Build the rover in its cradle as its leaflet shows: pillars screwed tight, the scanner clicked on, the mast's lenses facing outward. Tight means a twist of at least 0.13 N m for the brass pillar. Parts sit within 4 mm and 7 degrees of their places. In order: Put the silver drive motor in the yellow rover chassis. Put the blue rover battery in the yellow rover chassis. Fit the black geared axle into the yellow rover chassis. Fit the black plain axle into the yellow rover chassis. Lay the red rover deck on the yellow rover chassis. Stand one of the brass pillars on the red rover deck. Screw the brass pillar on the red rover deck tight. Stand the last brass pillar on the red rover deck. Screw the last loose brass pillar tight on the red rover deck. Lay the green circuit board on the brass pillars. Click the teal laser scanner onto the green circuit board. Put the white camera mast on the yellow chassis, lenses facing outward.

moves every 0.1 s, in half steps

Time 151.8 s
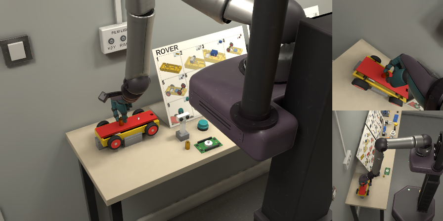C535 R454696519499600500449500586000t505538623i521559626m507545570r490541563l478540556e482558486

hold
Rt516516494
hold
Rt510510497i498488496
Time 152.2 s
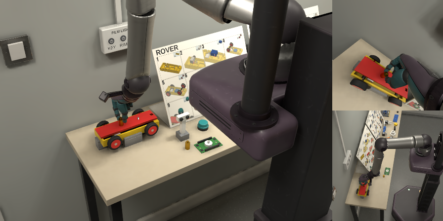C535 R454696519499600500449500586000t508538623i519560626m507545570r490541563l478540556e482558486

Rt510499500i496499499
Rt509492501i496506500
hold
Rt504495501i500504500
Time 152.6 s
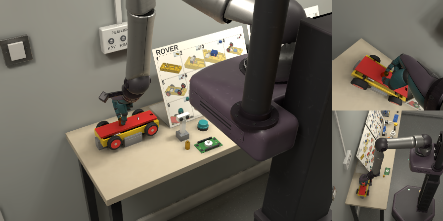C535 R454696519500600500449500586008t517532624i515565626m507545570r490541563l478540556e482558486

Rt499498500i501501500
Rt498499500i502501500
Rt501500500i499500500
Rt500499501i499500500m500500502r500500501
Rt499499500i499499499m499499504r500500502l500500502
Rt498499500
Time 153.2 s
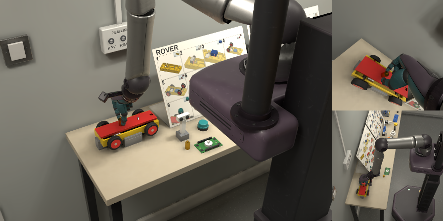C535 R454696518500600500449500586011t516529624i515566626m507544571r490541564l478540557e482558485

Rt499505500i501493500m500499503r500500502l501499503
Rt499504500i500496500m500500501
Rt500504500i500498500
Rt500504500i500501499
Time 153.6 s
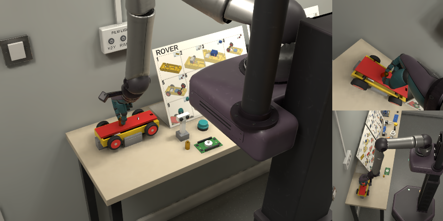C535 R454696519500600500449500586006t515532624i515563626m506544574r490541566l479539560e482558486

Rt500501500i500498500
Rt500505498i501491498m500500499r500500499l500500499
Rt501510496i502484495m500500497r500500497l500500497
Rt501511496i502485495
Rm500500497r500500497
Rt501513496i502485495m500500497r500500497l501501498
